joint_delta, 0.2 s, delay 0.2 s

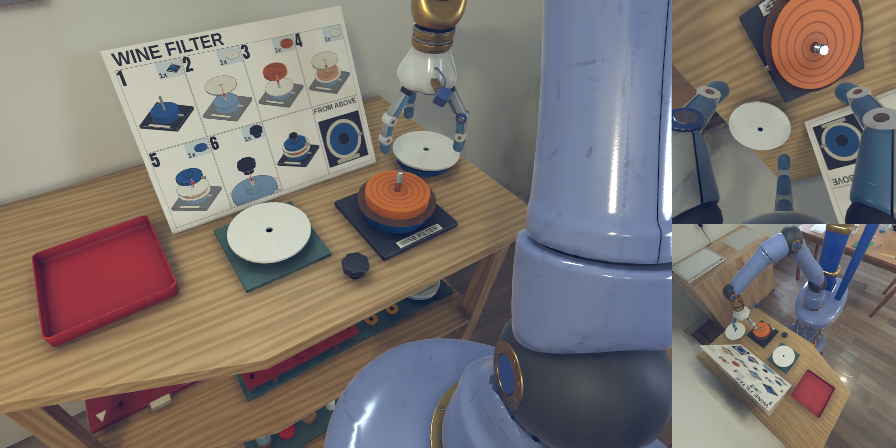R joints 38 27 3 94 -1 58 -59, 452 -286 130, 1 0 -100, 91 41 1, 123, tips 0 -72 148, 59 34 148, -60 35 148. Torso joints 454. Base. Camera 64 228 526, 54 -46 -70, -65 -76 0

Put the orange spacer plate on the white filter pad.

R463414510644502447552505t500500499i504502499m497501499 B500500500
